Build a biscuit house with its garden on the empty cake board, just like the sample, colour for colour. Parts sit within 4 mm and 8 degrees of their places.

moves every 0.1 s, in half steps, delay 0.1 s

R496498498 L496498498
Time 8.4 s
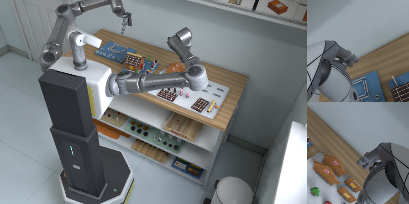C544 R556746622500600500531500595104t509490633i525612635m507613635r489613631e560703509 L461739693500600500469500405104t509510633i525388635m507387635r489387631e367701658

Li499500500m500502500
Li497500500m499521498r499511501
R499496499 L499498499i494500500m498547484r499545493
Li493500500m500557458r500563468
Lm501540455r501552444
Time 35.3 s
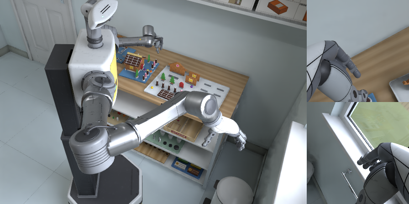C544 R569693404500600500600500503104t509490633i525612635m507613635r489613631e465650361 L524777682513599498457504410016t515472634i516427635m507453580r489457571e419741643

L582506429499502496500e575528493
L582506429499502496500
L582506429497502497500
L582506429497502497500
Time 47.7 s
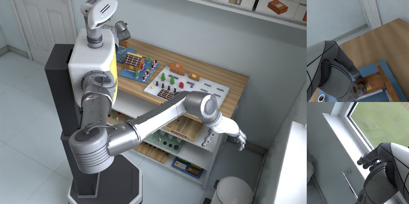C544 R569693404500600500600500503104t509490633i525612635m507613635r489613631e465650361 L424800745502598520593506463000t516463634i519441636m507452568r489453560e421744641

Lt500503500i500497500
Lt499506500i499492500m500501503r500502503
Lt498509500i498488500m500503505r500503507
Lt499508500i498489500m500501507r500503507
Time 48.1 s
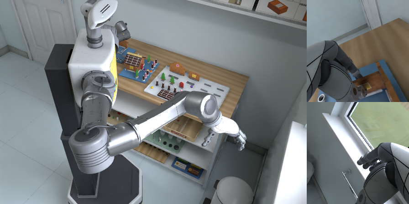C544 R569693404500600500600500503104t509490633i525612635m507613635r489613631e465650361 L424800745502598520593506463007t516467634i518436636m507452570r489454562e421744641

Lt500504500r500501506
Lm500500503r500500504
Lt500499500m500500502r500500503
L497490500m500500502
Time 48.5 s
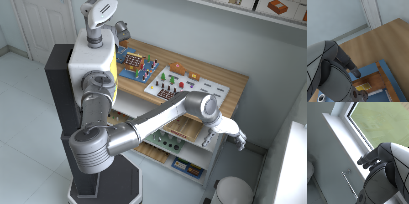C544 R569693404500600500600500503104t509490633i525612635m507613635r489613631e465650361 L424800745502598520593506463016t515473634i517427636m507454576r489456570e421744641

L497472500m500500502
L502450496t500499500m500500502
L510430490500504500500m500500502
L528428480500510500500
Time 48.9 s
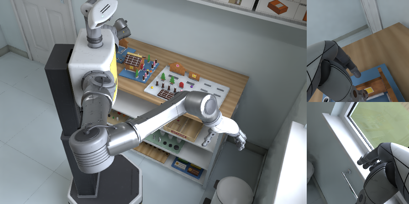C544 R569693404500600500600500503104t509490633i525612635m507613635r489613631e465650361 L425793745502598521593506463015t515472634i516427636m507454578r489456571e419743641

L556450464500518500500m499499502
L578476449499524499500e487520477
L590488443499526499500e492522477
L592492444499528499500e499522479
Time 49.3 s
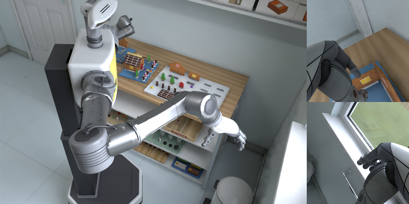C544 R569693404500600500600500503104t509490633i525612635m507613635r489613631e465650361 L439783737505598521586506450015t515471634i517427636m506453580r489456571e415745638

L592494441497528500500e503522480
L592494441497528500500e506520483
L594494442499528499500e510518488
L594496442499528499500e515516489
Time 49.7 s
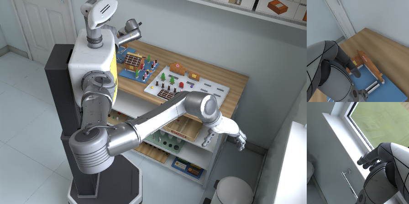C544 R569693404500600500600500503104t509490633i525612635m507613635r489613631e465650361 L459782724508598519574507433015t515471634i517427636m506453580r489456571e415750633

L592498444499528499500e517516489
L594498442497530497500e520514492
L594496442497530497500e523512495
L591498442499528499500e527510499
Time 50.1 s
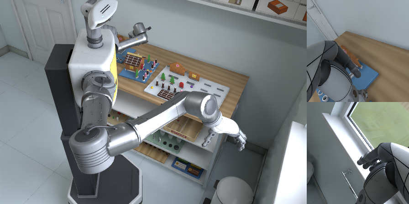C544 R569693404500600500600500503104t509490633i525612635m507613635r489613631e465650361 L480781712513598517558506419015t515471634i517427636m506453580r489456571e418753631

L591498442499528499500
L594498442499528499500
L594498442499528499500
L594500442499530499500e538504505
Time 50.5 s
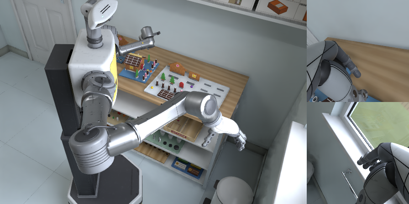C544 R569693404500600500600500503104t509490633i525612635m507613635r489613631e465650361 L501781700516598514540506409015t515471634i517427636m506453580r489456571e425756631

L592498444499530499500e539502507
L591498445499528499500e545504504
L591498445499528499500e549504503
L591498445499528499500e551502502
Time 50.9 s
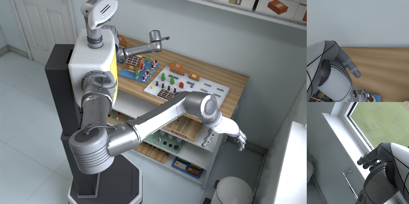C544 R569693404500600500600500503104t509490633i525612635m507613635r489613631e465650361 L521781687518598510520506402015t515471634i517427636m506453580r489456571e434757632

L592498444497528497500e554502502
L592498444499528499500e557502502
L591498445499528499500e558500500
L591496445499528499500e558498498
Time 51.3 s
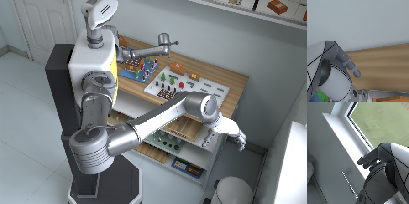C544 R569693404500600500600500503104t509490633i525612635m507613635r489613631e465650361 L542780675520598505499506400015t515471634i517427636m506453580r489456571e446757632

L591498445499528499500e561496495
L591502445499528499500e562498494
L591510445499528499500e561498492
L591518445499528499500
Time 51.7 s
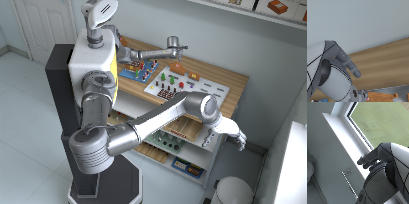C544 R569693404500600500600500503104t509490633i525612635m507613635r489613631e465650361 L563781662520598501478505402015t515471634i517427636m506453580r489456571e459756632

L588528448497528497500
L581536452499526496500
L566542460500520497500
L549540468499516499500
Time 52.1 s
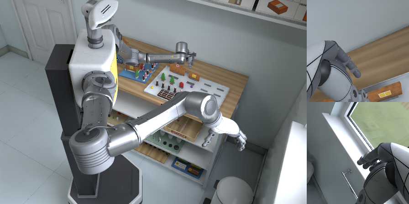C544 R569693404500600500600500503104t509490633i525612635m507613635r489613631e464650361 L581788651520598496460505409015t515471634i517427636m506453580r489456571e472756628

L527532482
L510520493500504497500
hold
hold
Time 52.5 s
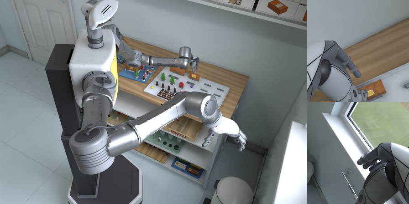C544 R569693403500600500600500503104t509490633i525612635m507613635r489613631e464650361 L587794647520598495454505411015t515471634i517427636m506453580r489456571e477757625

L497500503
hold
L499506501
L499518501e500498500
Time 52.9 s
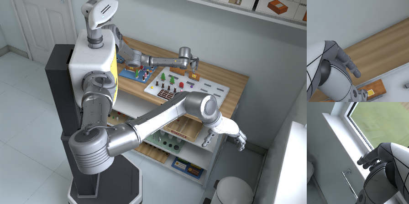C544 R569693403500600500600500503104t509490633i525612635m507613635r489613631e464650361 L587794648521598495454505411015t515471634i517427636m506453580r489456571e476757625

L497528503
L496530504
L497528500
L497520500
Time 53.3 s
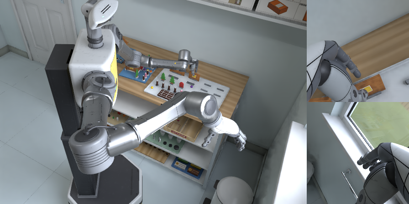C544 R569693404500600500600500503104t509490633i525612635m507613635r489613631e464650361 L587800648521598494454505411015t515471634i517427636m506453580r489456571e476758624

L497510500
L497504500
hold
hold
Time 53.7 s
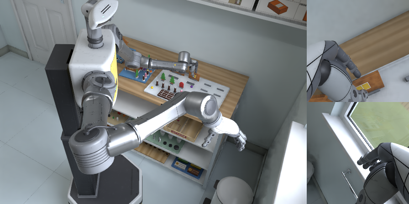C544 R569693403500600500600500503104t509490633i525612635m507613635r489613631e464650361 L587803648521598495454505411015t515471634i517427636m506453580r489456571e476758623

Li500503499
Lt501496500i500506499
hold
Lt501496500i500504500
Lt500497500i500503500
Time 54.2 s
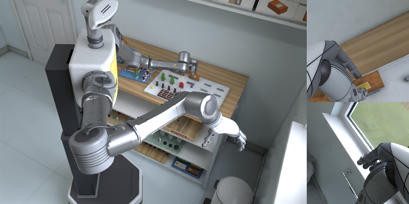C544 R569693403500600500600500503104t509490633i525612635m507613635r489613631e464650361 L587803648521598495454505411009t516468634i517432635m506453580r489456571e476758623

Lt500497500i500503500
Lt500497500i500504500
Lt500497500i500504500
Lt500497500i500504500
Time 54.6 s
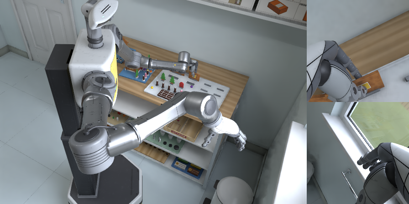C544 R569693404500600500600500503104t509490633i525612635m507613635r489613631e464650361 L587803648521598495454505411004t516464634i517436635m506453581r489456571e476758623

Lt500497500i500504500
Lt500497500i500504500
Lt501497500i501504500
L499498501t500501500i500503500
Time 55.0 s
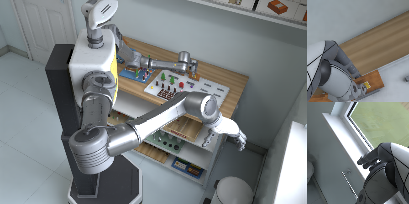C544 R569693404500600500600500503104t509490633i525612635m507613635r489613631e464650361 L587803648521598495454505411000t517461634i517440636m506453581r489456571e476758623

L499486501t500496499i501504499m500500499
L499470501t501491497i501508497m501500496r500500497
L497444500t501488496i502510496
L497422500t501489496m500500497r500500497
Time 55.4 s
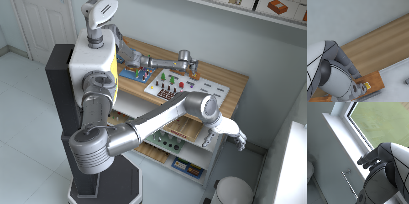C544 R569693404500600500600500503104t509490633i525612635m507613635r489613631e464650361 L587798648521598495454505411000t517461634i518442635m507453578r489456569e476758624

L499424501t501489497i502511496m500500497r500500497e512478522
L499440501499500501500t501489497m500500497r500500497
L499462501t501489497m500500497r500499497
Lt501489497m500500497r500499497
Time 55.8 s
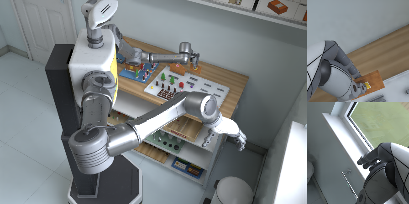C544 R569693403500600500600500503104t509490633i525612635m507613635r489613631e464649361 L587784648521598494455505411000t517460634i518442635m507453574r489456565e477754628

hold
Lt501489497m500500497r500499497
L496496501
L484482509500496500500t501489496m500500497r500499498
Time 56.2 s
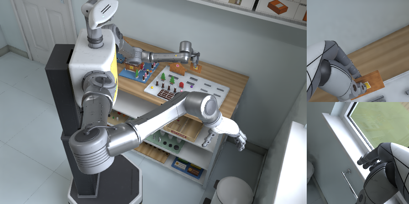C544 R569693404500600500600500503104t509490633i525612635m507613635r489613631e464650361 L587783648521598494454504411000t517460634i518442636m507452571r489455562e477754628

L468462519500490500500
L447450531500482500500t501489496m500499498r500499499
L426448541500476500500
L415464550500472500500
